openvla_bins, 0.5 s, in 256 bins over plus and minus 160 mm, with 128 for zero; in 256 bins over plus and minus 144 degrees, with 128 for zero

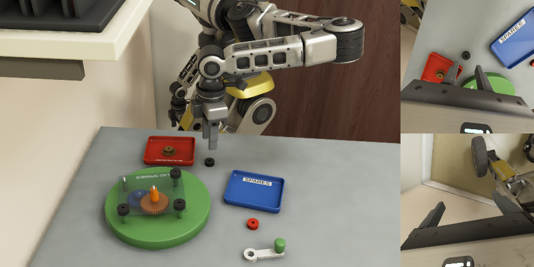R -93 -11 1873, 0 82 58, 45 51 -73, 110. L 24 14 1036, -1 82 57, 29 55 -79, 38. Base. Camera 1532, 0 -82 -58

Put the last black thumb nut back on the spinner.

128 128 128 128 128 128 255 128 144 142 128 122 123 89 128 128 128
